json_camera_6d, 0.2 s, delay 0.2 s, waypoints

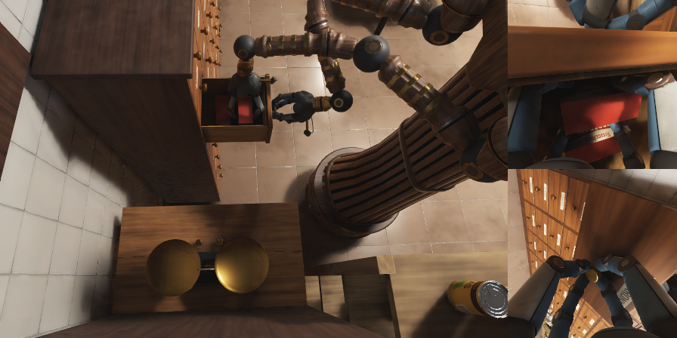R 89 -248 1290, -84 2 54, -40 -69 -60, 17, tips 0 -18 178, 19 0 178, 0 19 178, -18 0 178. L -37 -254 1287, -3 59 80, 74 55 -38, 93, tips 0 57 178, 55 1 178, -1 -56 178, -55 0 178. Camera 1313, 4 -34 -94
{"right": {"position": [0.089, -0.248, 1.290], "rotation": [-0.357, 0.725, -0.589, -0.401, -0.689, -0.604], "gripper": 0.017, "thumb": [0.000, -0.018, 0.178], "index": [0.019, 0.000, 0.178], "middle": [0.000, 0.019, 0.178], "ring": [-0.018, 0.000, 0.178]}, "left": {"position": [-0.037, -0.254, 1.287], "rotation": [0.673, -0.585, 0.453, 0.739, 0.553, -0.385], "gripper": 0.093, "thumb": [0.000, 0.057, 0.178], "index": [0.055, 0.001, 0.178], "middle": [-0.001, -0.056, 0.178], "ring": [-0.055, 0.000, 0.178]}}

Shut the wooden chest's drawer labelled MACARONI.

{"right": {"position": [0.090, -0.249, 1.290], "rotation": [-0.358, 0.724, -0.590, -0.399, -0.689, -0.604], "gripper": 0.003, "thumb": [0.001, 0.002, 0.167], "index": [-0.008, -0.002, 0.161], "middle": [-0.004, -0.007, 0.162], "ring": [0.009, -0.001, 0.160]}, "left": {"position": [-0.037, -0.258, 1.277], "rotation": [0.671, -0.586, 0.455, 0.741, 0.550, -0.384], "gripper": 0.094, "thumb": [0.000, 0.057, 0.178], "index": [0.056, 0.001, 0.178], "middle": [-0.001, -0.057, 0.178], "ring": [-0.059, 0.000, 0.178]}}
